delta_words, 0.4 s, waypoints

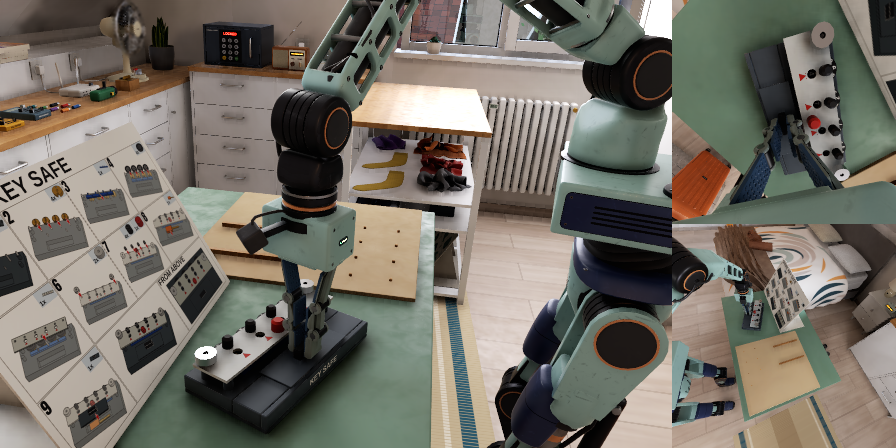R -20 421 600, 0 100 1, -85 -1 52, 11. Base. Camera 476, 2 40 92, 100 -5 0

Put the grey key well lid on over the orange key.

R down 2 tipright 1 open 10
